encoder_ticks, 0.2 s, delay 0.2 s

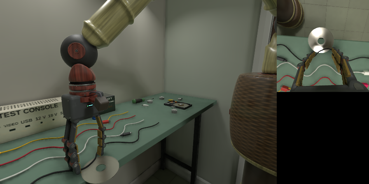R joints -61 52 25 56 0 45 52, 392 647 839, 0 1 -100, -14 99 1, 69. Torso joints 302. Camera 52 771 1083, 72 -67 -19, -69 -73 -2
1358,2642,2336,2688,2053,2561,2644,69,302

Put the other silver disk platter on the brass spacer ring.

1353,2627,2340,2701,2046,2561,2654,101,302
